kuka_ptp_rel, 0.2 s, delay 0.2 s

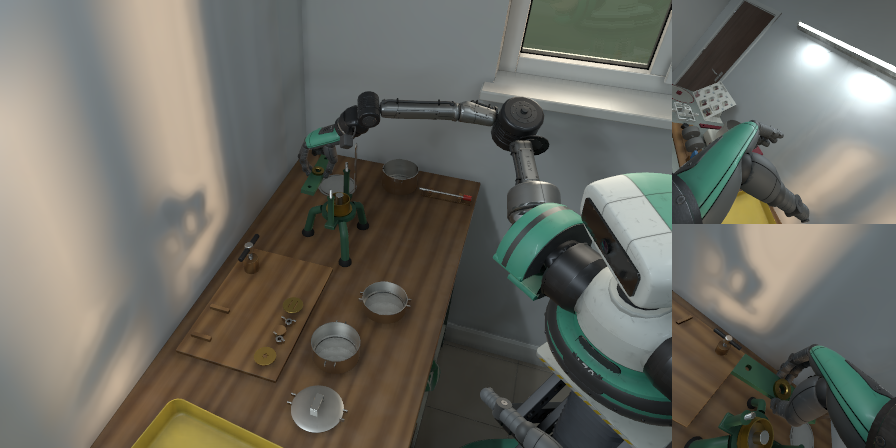R joints 66 133 -58 96 96 -54 23, 283 -721 260, 3 -9 -100, 67 -74 9, 26, tips 15 26 124, 23 67 125, 6 67 125, -10 42 56, -22 41 51. L joints 84 46 -28 108 -114 50 -81, 569 102 539, 29 -96 -4, -95 -28 -15, 96, tips 15 12 123, 21 -106 124, 4 -106 125, -13 -107 122, -28 -104 102. Torso joints 190. Base. Camera 833 303 1068, -39 -66 -64, -86 51 0

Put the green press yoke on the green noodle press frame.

R: PTP_REL {A1 0.81, A2 0.01, A3 -1.46, A4 -0.40, A5 0.45, A6 0.17, A7 -0.87}
R: GRIP(11.5)
